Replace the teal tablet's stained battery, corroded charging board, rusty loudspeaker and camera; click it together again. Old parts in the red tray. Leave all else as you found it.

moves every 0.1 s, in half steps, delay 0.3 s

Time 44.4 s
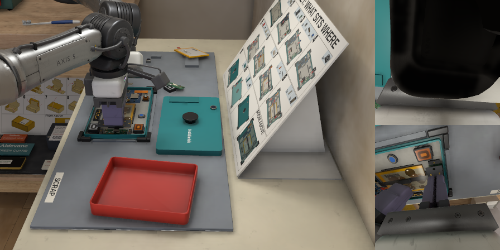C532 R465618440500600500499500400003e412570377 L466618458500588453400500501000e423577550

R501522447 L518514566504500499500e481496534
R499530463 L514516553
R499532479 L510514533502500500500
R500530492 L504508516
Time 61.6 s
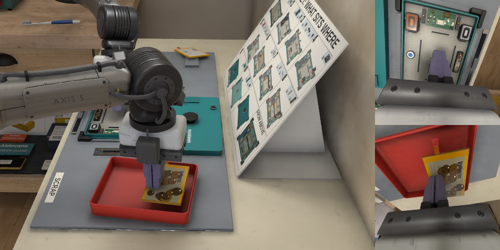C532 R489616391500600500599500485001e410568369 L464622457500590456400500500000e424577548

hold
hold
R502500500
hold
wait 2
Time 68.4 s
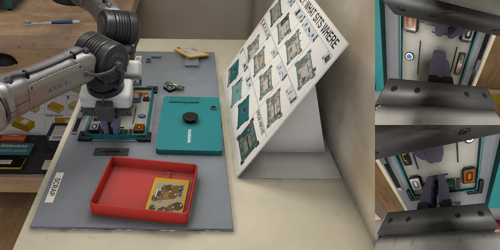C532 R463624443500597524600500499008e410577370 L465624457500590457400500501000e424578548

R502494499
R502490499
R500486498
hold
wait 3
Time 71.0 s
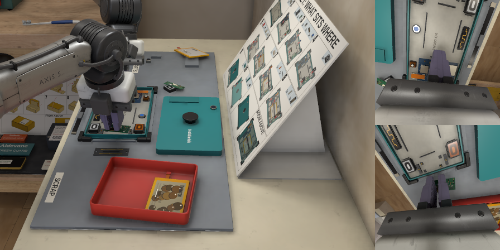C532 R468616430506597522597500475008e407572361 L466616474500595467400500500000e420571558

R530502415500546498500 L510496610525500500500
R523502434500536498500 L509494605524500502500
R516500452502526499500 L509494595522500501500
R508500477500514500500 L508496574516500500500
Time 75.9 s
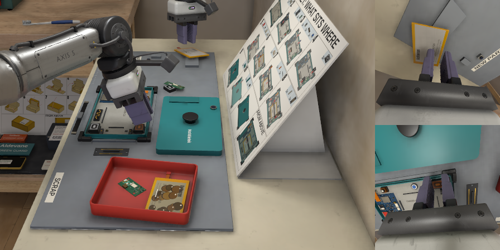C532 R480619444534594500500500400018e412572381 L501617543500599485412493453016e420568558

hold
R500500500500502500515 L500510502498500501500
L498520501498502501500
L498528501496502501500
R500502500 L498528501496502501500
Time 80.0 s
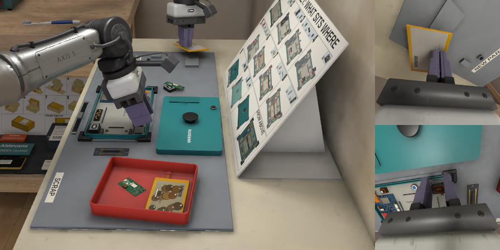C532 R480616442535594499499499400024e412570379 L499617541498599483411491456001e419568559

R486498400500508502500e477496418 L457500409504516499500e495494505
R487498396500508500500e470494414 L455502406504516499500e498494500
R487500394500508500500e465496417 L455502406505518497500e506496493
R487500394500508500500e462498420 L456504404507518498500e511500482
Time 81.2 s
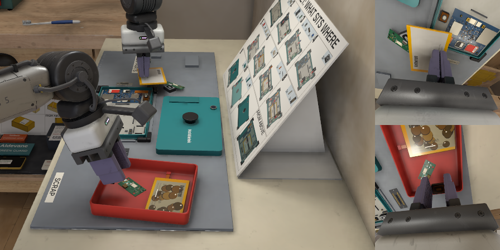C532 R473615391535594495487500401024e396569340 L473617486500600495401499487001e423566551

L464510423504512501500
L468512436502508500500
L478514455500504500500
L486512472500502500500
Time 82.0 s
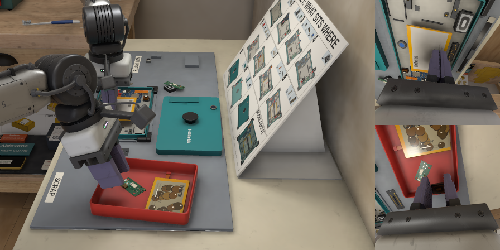C532 R473614391535594495486500401024e396569340 L460621458500600500400500501001e430568534

hold
R500508500 L502504499500498498500
R500516500 L504510499501498496500
R500526500 L502512500
R500530500 L500510500
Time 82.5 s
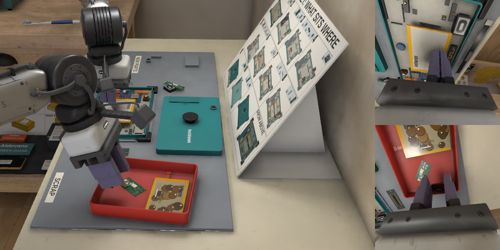C532 R473615391535594495486500401024e396569340 L460621458501600500400501501001e430568534

R500528500 L500508500
R500524500 L500508500
R500518500
R500510500
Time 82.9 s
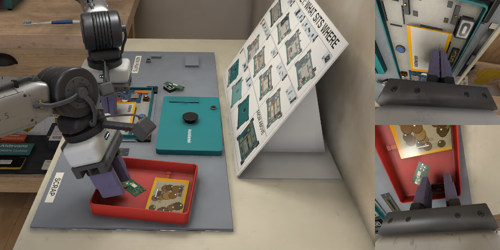C532 R473621391535594495486500401024e396572340 L460624458502600500400502500001e430570534

hold
hold
L502508500
L502514500
L502518500
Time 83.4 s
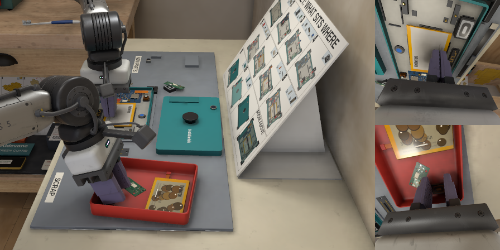C532 R473623391535594495486500401024e396573340 L460624458502600500400502500001e430570534

L502522500
hold
L502520500
L502512500
L502504500
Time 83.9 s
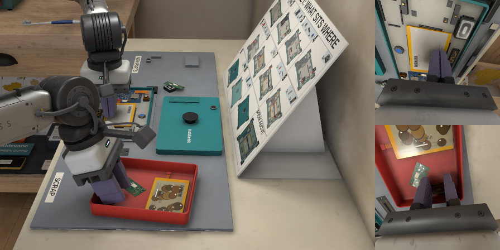C532 R473623391534594495486500401024e396573340 L460624458502600500400502500001e430570534

L502502499e500494500
hold
hold
hold
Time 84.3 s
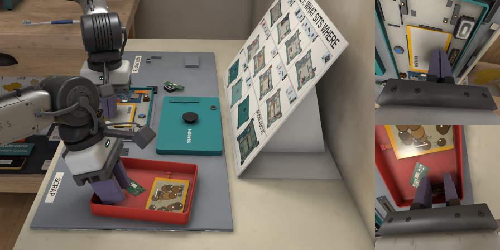C532 R473623391535594495486500401024e396573340 L460624458501600500400501500001e430570534

R502500499500500500510 L502502499499500498515
R502500499500500500505 L502500499
hold
R500500500 L502500499500500500500
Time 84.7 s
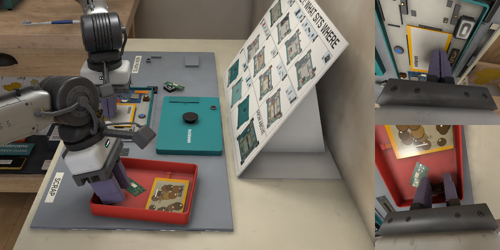C532 R473623391534594495486500401024e396573340 L460624458502600500400502500001e430569534

hold
hold
L500496502
R500498500 L500490500
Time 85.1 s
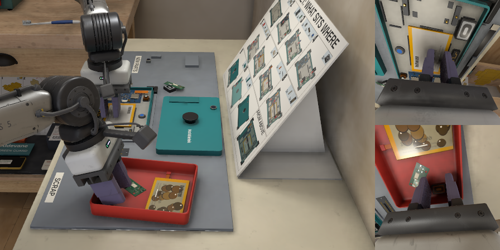C532 R473623391534594495486500401029e396573340 L460624458502600500400502500015e430569534

R500494500 L500484500
R500490500 L501480502
R500486500 L511480515500504502500
R501482502 L522482528501508502500
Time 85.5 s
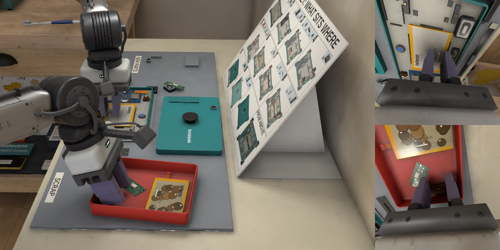C532 R473623391535594495486500401029e396573340 L460622458502600500400502500015e430568534

R502478509 L535486548503512505500
R501476519 L546490565502516507500
R504480540500498500500 L556494580502518509500
R507486562500496500500e526488537 L563498588503520511500e490494524
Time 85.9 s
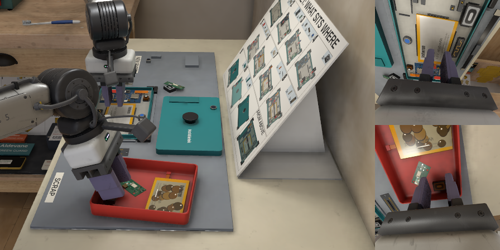C532 R473619391535594495486500401029e396571340 L465618464500600501400500506015e429567537

R508492582500496500500e534490554 L564498590503522511500e494492517
R509494595500496500500e535496565 L564496590502522509500e499496512
R509500603500494502500e537500575 L561498585502522509500e501500504
R508502607e535500581 L555498576502520509500e504498493
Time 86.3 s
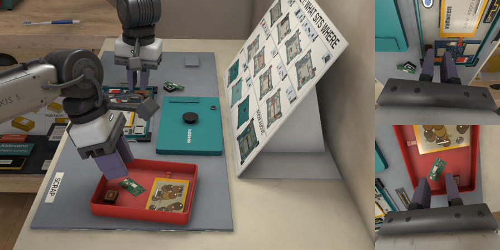C532 R474615404535594496488500401029e401569348 L477617482493600503402492520015e427566542

R511500606500496500500e532500584 L543498558500516506500
R511498606500494500500e526502585 L531498541501510504500
R509500605500494500500e525500591 L515500522501506502500
R509502605500494500500
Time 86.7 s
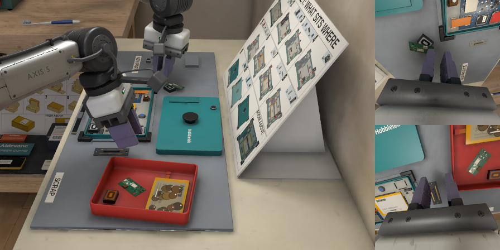C532 R477615426534594496491499400029e409569365 L489617498487599504407486534015e428565542

R509500605 L500500500
R509500605500496498500
R509502603500494498500
R509504597
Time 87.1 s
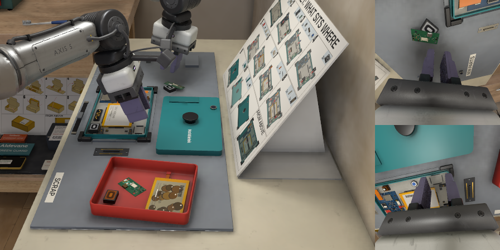C532 R479615451534594498495499400029e413570385 L491617501485599505408485536015e428566541

R508508584500496500500e493496595
R507512570
R506512549
R502512532
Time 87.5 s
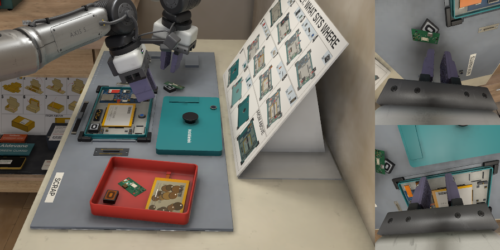C532 R481617471534594499499499400029e413570407 L491617501486599506408485536015e428566540

R500506515
hold
hold
hold
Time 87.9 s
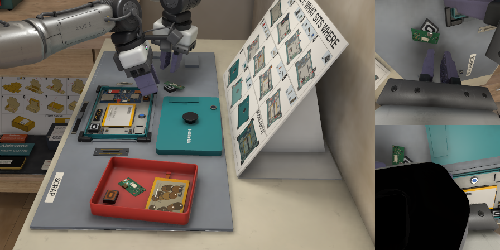C532 R481619477534594499499499400029e411571417 L491617501486599505408485536015e428566540

hold
R500508500500500500490
R500516500
R500518500
R500516500
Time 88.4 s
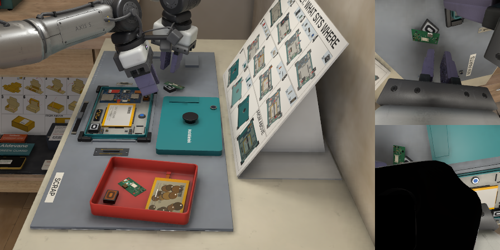C532 R481619477534594499499499400029e411572417 L491617501486599505408485536015e428566541

R500514500
R500510500
hold
hold
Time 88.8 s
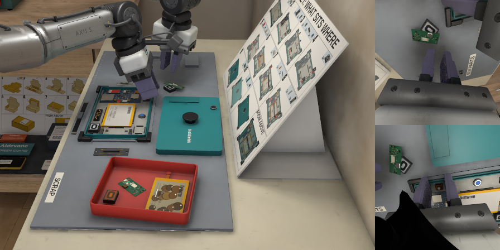C532 R481622477534594499499499400019e411574417 L491617501486599505408485536015e428566541

hold
R500500500500498500480
hold
hold
hold
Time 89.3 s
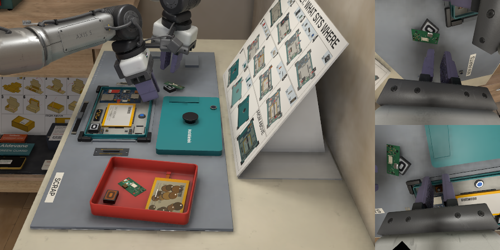C532 R481623477534594499499499400019e411574417 L491617501486599505408485536015e428566541

hold
hold
hold
hold
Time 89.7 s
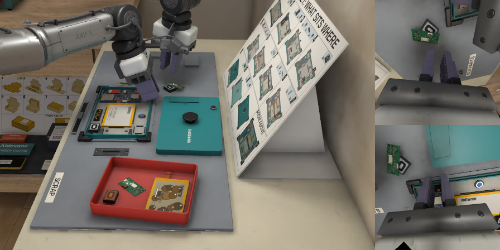C532 R481623477534594499500499400011e411574417 L491617501486599505408485536015e428566541

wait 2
R500496500
R500492500
R500486500
R500482500
R501478496
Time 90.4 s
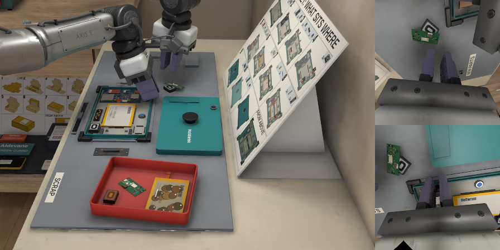C532 R481622477534594499500499400011e411574417 L491617501486599505408485536015e428566541

R500476492 L500500498
R498476475 L500500490
R499478454 L500500477
R499484430 L500500467
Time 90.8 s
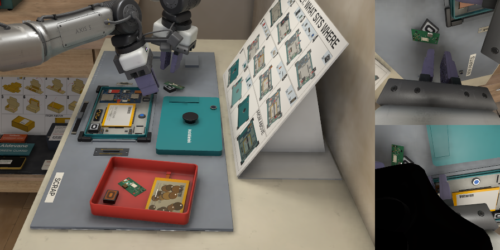C532 R481619476534594499500499400011e411571415 L491617501486599505408485536015e428566540

R500492411e511492408 L500500461
R499498399e505490396 L499500465
R497500396 L499500471
R496502394 L500502485
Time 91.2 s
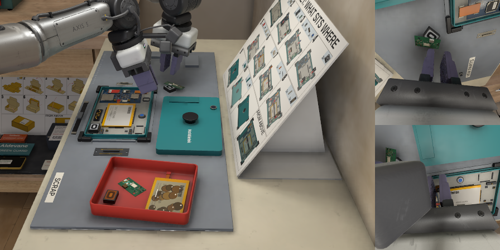C532 R481615465535594499500499400011e413570400 L491617496486599505408485536015e429566536

R495500396
R498502394
R498500394e480498415
R498500394e474496415
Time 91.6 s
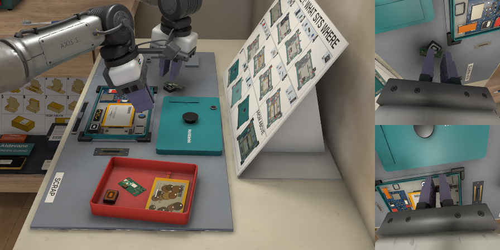C532 R480614440534594499500499400011e412569378 L491617491486599505408485536015e430566534

R498500394e472498421
R498502394e466502421
R495500396e467498428
R496502400
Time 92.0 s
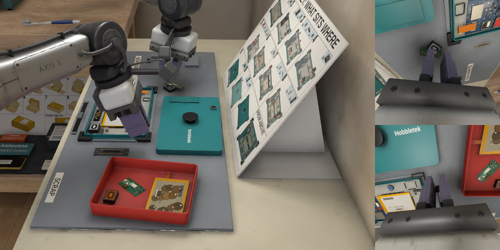C532 R480614420534594499500499400011e407569359 L491617491486599505408485536015e430566534

R498500411
R499500432
R500500452
R500502473500502500500
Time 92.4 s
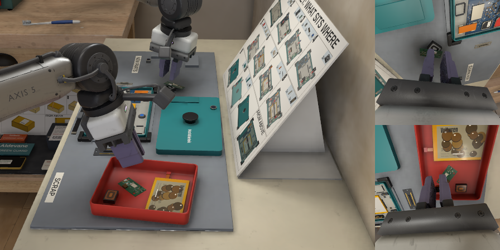C532 R479615398534594499500499400011e399570345 L491617491486599505408485536015e430566534

hold
hold
hold
hold
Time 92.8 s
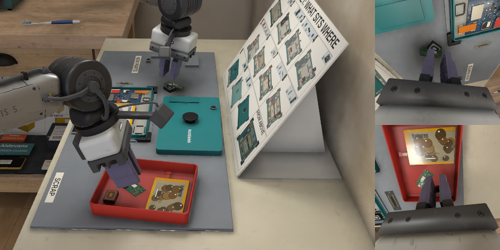C532 R479615390534594499499500400011e397570342 L491617491486599505408485536015e430566534

R498510500 L505504512
R498522500 L509510521500500498500
R498532501 L512518528501500496500
R500534502 L510522527501500496500
R500528500 L506524518
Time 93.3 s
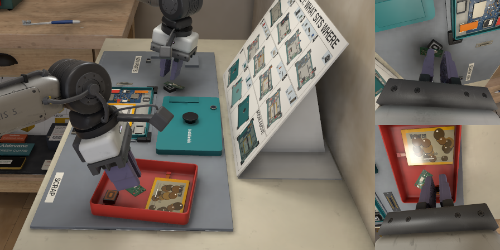C532 R479617389534594499499499400011e397571341 L492618493486599506408485536015e430567535

R500518500500498498500 L504522509
R500508498 L501516502
R500504498500500500500 L500510500
R500500500 L500506500
